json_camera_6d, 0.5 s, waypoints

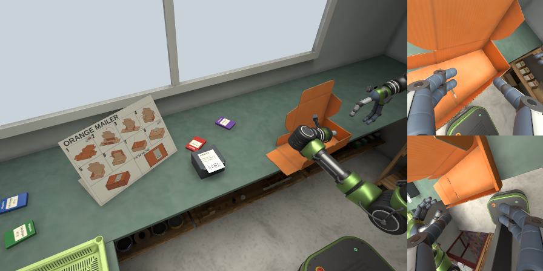R 706 -83 1099, -44 76 47, 88 26 40, 86, tips 0 -52 146, 12 50 147, -12 51 146. L 507 -2 1082, 37 0 93, 92 -15 -36, 65, tips 0 42 145, 12 -40 147, -12 -40 146. Base. Camera 1685, 0 -73 -68
{"right": {"position": [0.706, -0.083, 1.099], "rotation": [-0.184, -0.591, 0.785, 0.879, 0.259, 0.401], "gripper": 0.086, "thumb": [0.000, -0.052, 0.146], "index": [0.012, 0.050, 0.147], "middle": [-0.012, 0.051, 0.146]}, "left": {"position": [0.507, -0.002, 1.082], "rotation": [-0.141, -0.989, 0.054, 0.919, -0.151, -0.365], "gripper": 0.065, "thumb": [0.000, 0.042, 0.145], "index": [0.012, -0.040, 0.147], "middle": [-0.012, -0.040, 0.146]}, "base": [0.000, 0.000, 0.000]}

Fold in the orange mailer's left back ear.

{"right": {"position": [0.616, -0.003, 1.175], "rotation": [-0.348, -0.799, 0.490, 0.912, -0.169, 0.373], "gripper": 0.086, "thumb": [0.000, -0.052, 0.146], "index": [0.012, 0.051, 0.147], "middle": [-0.012, 0.050, 0.147]}, "left": {"position": [0.377, -0.015, 1.125], "rotation": [-0.224, -0.975, -0.014, 0.900, -0.201, -0.386], "gripper": 0.065, "thumb": [0.000, 0.042, 0.145], "index": [0.012, -0.041, 0.146], "middle": [-0.012, -0.041, 0.146]}, "base": [0.000, 0.000, 0.000]}
